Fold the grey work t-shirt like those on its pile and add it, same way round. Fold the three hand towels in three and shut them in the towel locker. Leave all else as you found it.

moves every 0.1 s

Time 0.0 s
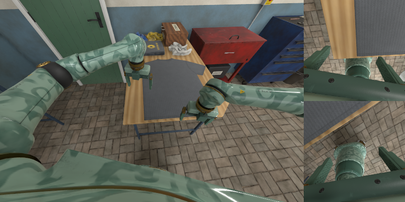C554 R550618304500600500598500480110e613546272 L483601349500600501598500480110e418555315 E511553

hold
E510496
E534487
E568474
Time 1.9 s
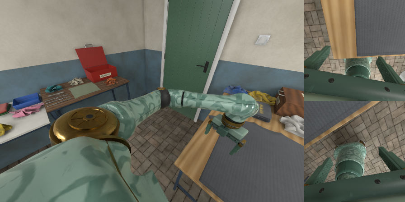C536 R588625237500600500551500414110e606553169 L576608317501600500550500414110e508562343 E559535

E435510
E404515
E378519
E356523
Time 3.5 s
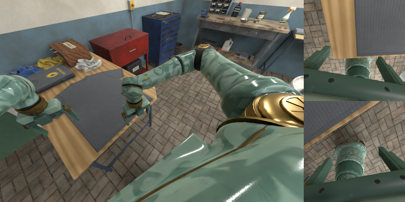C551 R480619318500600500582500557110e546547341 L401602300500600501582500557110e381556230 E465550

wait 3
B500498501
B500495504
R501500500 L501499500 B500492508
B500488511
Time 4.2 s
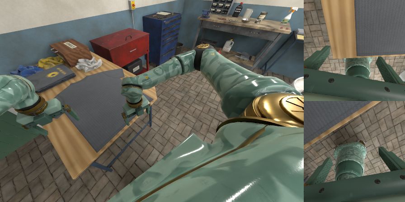C551 R480619318500600500582500557110e547547341 L401602300500600501582500557110e381556230 E465550

B500483514
B500480517
B500476520
B500473523
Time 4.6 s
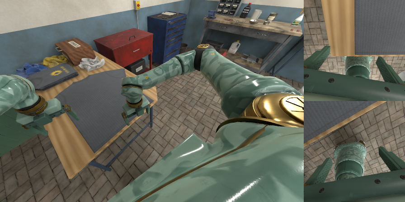C551 R480619318500600500582500557110e547547341 L401602300500600501582500557110e381556230 E465550

B500469527
B500465530
B500462533
B500459535
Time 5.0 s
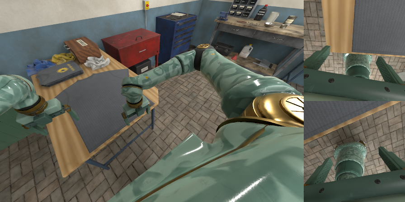C551 R480619318500600500582500557110e546547341 L401602300500600501582500557110e381556230 E465550

B500456537
B501454540
B501451542
B501449544
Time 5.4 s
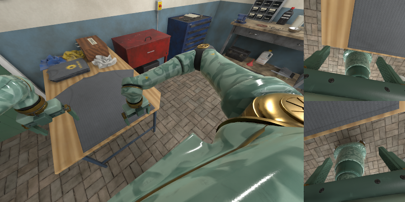C551 R480619318500600500582500557110e547547341 L401602300500600501582500557110e381556230 E465550

B501445547
B501443548
B501442549
L500500500 B501441551
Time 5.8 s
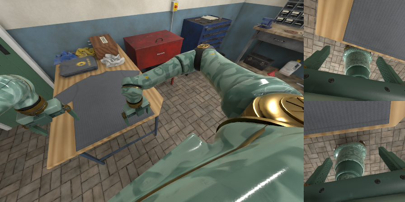C551 R480619318500600500582500557110e546547341 L401602300500600501582500557110e381556230 E465550

B501440552
B502437554
B502437554
B501436555
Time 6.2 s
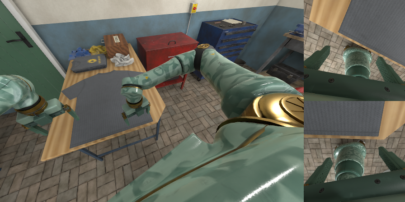C551 R480619318500600500582500557110e546547341 L401602300500600501582500557110e381556230 E465550

B501436555
B502436555
B502434556
B502436554
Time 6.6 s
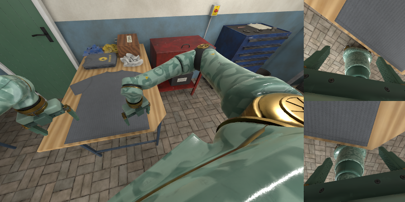C551 R480619318500600500582500557110e546547341 L401602300500600501582500557110e381556230 E465550

B502435556
B502436555
B501437554
B501438552
